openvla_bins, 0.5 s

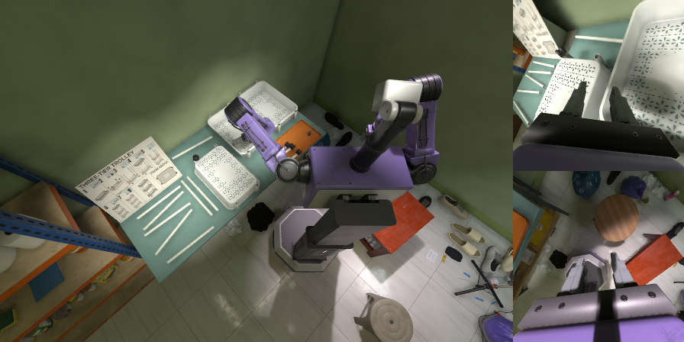R 623 -184 1290, 3 27 96, 100 0 -3, 44. L -110 -174 1328, -77 28 57, 46 -37 81, 44. Base. Camera 1259, -2 -44 -90

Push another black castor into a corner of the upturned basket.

128 128 128 128 128 128 120 186 115 137 80 171 158 119 128 128 128
